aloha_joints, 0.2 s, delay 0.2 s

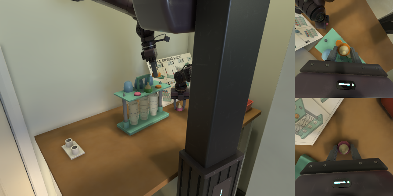R joints -9 9 -2 75 -7 -59 44, 394 -287 17, 12 -8 -99, -57 -82 0, 41. L joints 83 5 -108 93 -62 1 51, 352 -92 278, -15 -19 -97, -81 59 1, 42. Torso joints 944. Base. Camera -421 394 556, 79 -45 -41, -50 -87 -1
[1.457, 0.095, -1.878, 1.627, -1.074, 0.026, 0.887, 0.38, -0.149, 0.154, -0.030, 1.310, -0.115, -1.037, 0.771, 0.38, 0.944, 0.000, 0.000, 0.000]

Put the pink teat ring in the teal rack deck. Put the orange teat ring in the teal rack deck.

[1.420, -0.006, -1.925, 1.467, -1.033, 0.061, 0.772, 0.28, -0.149, 0.154, -0.031, 1.311, -0.114, -1.037, 0.771, 0.29, 0.944, 0.000, 0.000, 0.000]
